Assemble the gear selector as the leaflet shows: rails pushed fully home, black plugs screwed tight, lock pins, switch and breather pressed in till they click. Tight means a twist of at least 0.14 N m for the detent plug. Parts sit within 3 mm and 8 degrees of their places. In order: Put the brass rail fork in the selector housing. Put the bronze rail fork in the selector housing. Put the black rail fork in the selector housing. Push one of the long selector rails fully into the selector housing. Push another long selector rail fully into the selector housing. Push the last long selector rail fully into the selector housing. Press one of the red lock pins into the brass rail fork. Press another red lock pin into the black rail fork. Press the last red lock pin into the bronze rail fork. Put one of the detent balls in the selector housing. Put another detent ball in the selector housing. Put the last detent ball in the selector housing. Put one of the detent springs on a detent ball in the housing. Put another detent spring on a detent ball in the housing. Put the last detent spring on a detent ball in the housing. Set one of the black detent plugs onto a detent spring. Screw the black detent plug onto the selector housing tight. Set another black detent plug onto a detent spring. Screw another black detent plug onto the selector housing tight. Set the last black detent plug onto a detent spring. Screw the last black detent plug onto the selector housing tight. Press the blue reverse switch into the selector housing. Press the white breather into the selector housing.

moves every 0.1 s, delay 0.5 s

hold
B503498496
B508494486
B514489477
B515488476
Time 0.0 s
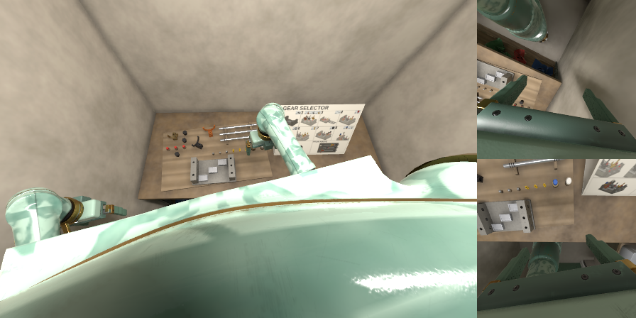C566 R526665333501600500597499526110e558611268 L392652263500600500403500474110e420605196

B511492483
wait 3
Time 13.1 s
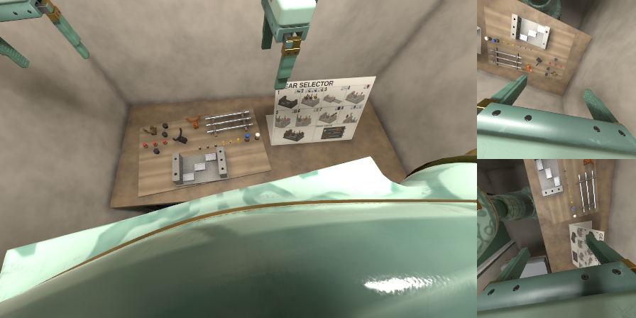C566 R519564331500600500484500599110e588495315 L404564334500600500403500476110e384506265

R500521499e501524503 L500520499e498523501
R500520500e501524503 L500520500e498523501
R501519500e501523503 L500520500e499523502
R500518499e501523503 L500518500e498522501
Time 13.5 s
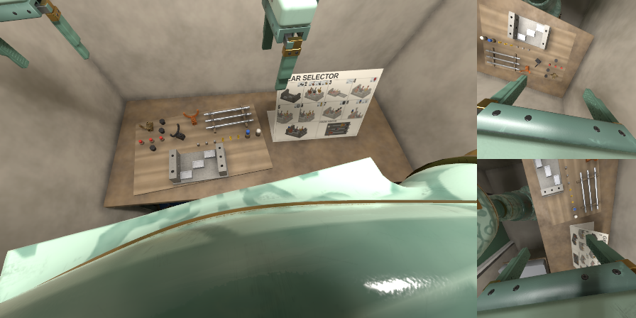C566 R519564331500600500484500599110e589497315 L404564334500600500403500476110e384507264

R500516499e501522502 L500515499e498520501
R501512499e501518501 L500511499e499517501
R500507499e501513501 L501507499e499512501
Re500507502 Le499506501
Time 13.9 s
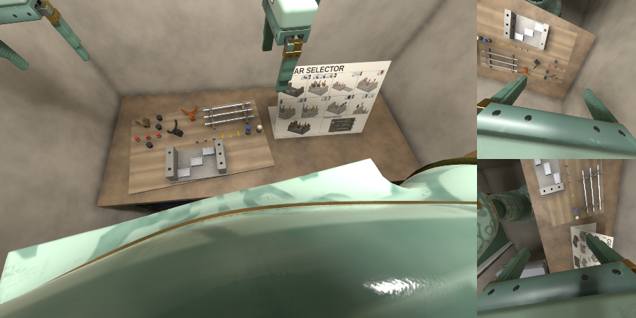C566 R519564330500600500484500599110e589498315 L405564333500600500403500476110e383508264

hold
hold
hold
hold
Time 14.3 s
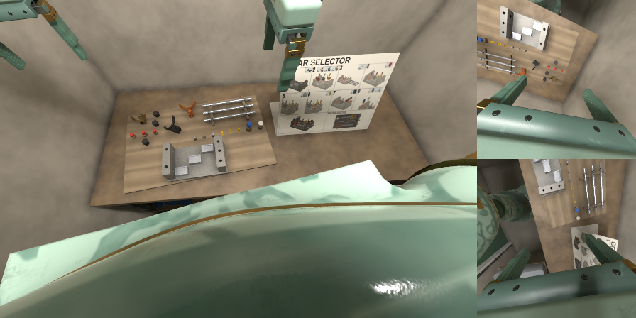C566 R520563328500600500484500599110e590499315 L405563332500600500403500476110e382508263

R500501500 L500501500
R500504500e500506501 L500504500e500506501
R500508500e500512502 L500508500e499511501
R500512500e501516503 L500513500e498515501
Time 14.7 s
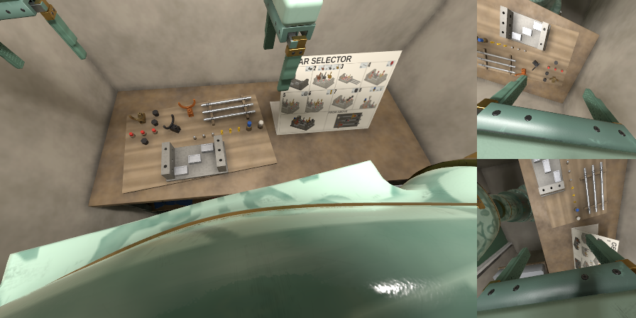C566 R520562328500600500484500599110e590499315 L405562331500600500403500476110e382509263

R500516500e501519503 L500516500e498518501
R501521499e501523504 L500520499e498522502
R501524499e501525505 L500524499499500500500e497524502
R500523500e500522505 L500523500e497522502
R500519500e500519503 L500519500e498519501
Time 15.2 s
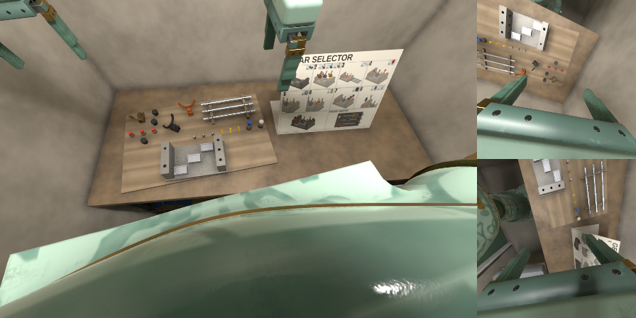C566 R520562328500600500484500599110e590500316 L405562331500600500403500476110e382509263

R500518500e500520503 L500519500e498520501
R500520499e500522504 L500520499e497522501
R500519500e500521504 L500518500e497520501
R500517500499500500500e500519503 L500517500e497519501
